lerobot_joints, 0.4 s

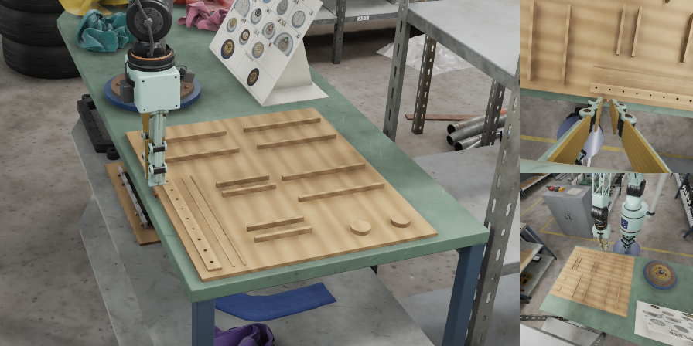R joints -22 36 126 1 18 -18, 593 232 62, 0 0 -100, 64 -77 0, 20. Torso joints 164. Base. Camera 1235 -1117 919, -26 83 -50, 95 32 4
{"j1.pos": -22.3, "j2.pos": 35.8, "j3.pos": 125.8, "j4.pos": 0.5, "j5.pos": 18.1, "j6.pos": -17.7, "grip.pos": 11, "t1.pos": 164.0, "forward.pos": 0.0, "left.pos": 0.0, "turn_left.pos": 0.0}

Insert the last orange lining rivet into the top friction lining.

{"j1.pos": -22.2, "j2.pos": 38.1, "j3.pos": 125.7, "j4.pos": 0.3, "j5.pos": 16.4, "j6.pos": -17.5, "grip.pos": 11, "t1.pos": 164.0, "forward.pos": 0.0, "left.pos": 0.0, "turn_left.pos": 0.0}
